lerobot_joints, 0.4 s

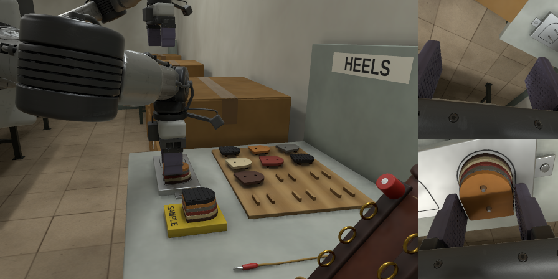R joints 100 83 -112 137 82 -81 72, 329 -362 831, 0 0 -100, -31 -95 0, 54. L joints 113 11 -86 93 113 -97 84, 447 -41 1083, 0 0 -100, 0 -100 0, 94. Torso joints 200. Base. Camera 63 -974 1091, 49 82 -30, 86 -51 0
{"right_j1.pos": 99.8, "right_j2.pos": 83.1, "right_j3.pos": -111.6, "right_j4.pos": 136.5, "right_j5.pos": 82.2, "right_j6.pos": -80.9, "right_j7.pos": 72.0, "right_grip.pos": 58, "left_j1.pos": 112.9, "left_j2.pos": 11.1, "left_j3.pos": -86.1, "left_j4.pos": 92.7, "left_j5.pos": 113.0, "left_j6.pos": -96.9, "left_j7.pos": 83.7, "left_grip.pos": 100, "t1.pos": 199.5, "forward.pos": 0.0, "left.pos": 0.0, "turn_left.pos": 0.0}

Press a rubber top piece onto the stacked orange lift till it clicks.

{"right_j1.pos": 101.3, "right_j2.pos": 82.0, "right_j3.pos": -109.7, "right_j4.pos": 134.3, "right_j5.pos": 85.3, "right_j6.pos": -82.8, "right_j7.pos": 70.9, "right_grip.pos": 63, "left_j1.pos": 112.9, "left_j2.pos": 11.1, "left_j3.pos": -86.1, "left_j4.pos": 92.5, "left_j5.pos": 113.0, "left_j6.pos": -96.9, "left_j7.pos": 83.7, "left_grip.pos": 100, "t1.pos": 199.6, "forward.pos": 0.1, "left.pos": 0.2, "turn_left.pos": 0.0}
